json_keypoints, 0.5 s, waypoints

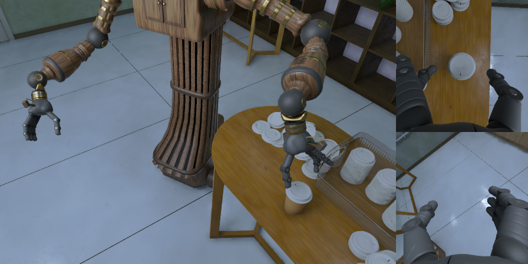R 641 -306 28, 57 51 -64, 51 -84 -21, 100, tips 0 -59 145, 23 58 147, 0 58 147, -23 58 147. L 480 690 166, 26 40 -88, 85 -53 0, 100, tips 0 60 145, 23 -98 133, 0 -58 147, -23 -98 133. Camera 1151 674 898, -65 -33 -69, -46 89 1
{"right": {"points": [572.4, -366.9, 104.5, 610.9, -255.4, 40.5, 671.7, -355.7, 14.9], "thumb": [0.0, -59.4, 145.3], "index": [23.0, 58.3, 146.6], "middle": [0.0, 58.3, 146.6], "ring": [-23.0, 58.3, 146.6]}, "left": {"points": [449.0, 641.7, 271.1, 530.6, 658.3, 166.0, 429.0, 721.9, 165.5], "thumb": [0.0, 59.9, 144.7], "index": [23.0, -98.0, 133.2], "middle": [0.0, -57.7, 146.5], "ring": [-23.0, -98.0, 133.2]}}

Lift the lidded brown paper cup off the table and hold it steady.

{"right": {"points": [572.7, -366.7, 104.0, 611.4, -255.3, 40.0, 672.0, -355.4, 14.5], "thumb": [0.0, -60.0, 144.4], "index": [23.0, 58.0, 146.1], "middle": [0.0, 58.0, 146.1], "ring": [-23.0, 58.0, 146.1]}, "left": {"points": [452.5, 644.7, 236.0, 529.7, 664.9, 130.5, 435.2, 724.1, 131.6], "thumb": [0.0, 55.0, 145.3], "index": [23.0, -101.9, 129.4], "middle": [0.0, -52.6, 147.0], "ring": [-23.0, -101.9, 129.4]}}
